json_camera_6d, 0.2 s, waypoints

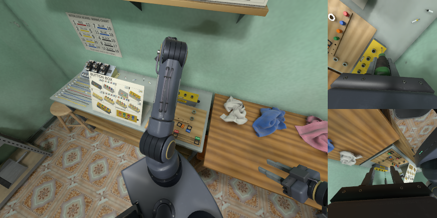R 415 233 476, -35 -10 93, -86 42 -28, 45. L 43 -252 868, 1 55 83, -19 -82 54, 29. Base. Head 60 55. Camera 1557, 0 -57 -82
{"right": {"position": [0.415, 0.233, 0.476], "rotation": [0.360, 0.904, 0.230, -0.864, 0.416, -0.284], "gripper": 0.045}, "left": {"position": [0.043, -0.252, 0.868], "rotation": [-0.981, 0.165, -0.097, -0.192, -0.817, 0.544], "gripper": 0.029}, "base": [0.000, 0.000, 0.000], "head": [1.043, 0.964]}

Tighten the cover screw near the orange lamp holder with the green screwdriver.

{"right": {"position": [0.415, 0.233, 0.476], "rotation": [0.360, 0.904, 0.231, -0.864, 0.416, -0.284], "gripper": 0.045}, "left": {"position": [0.043, -0.248, 0.873], "rotation": [-1.000, 0.009, 0.012, -0.001, -0.837, 0.548], "gripper": 0.000}, "base": [0.000, 0.000, 0.000], "head": [1.043, 0.964]}
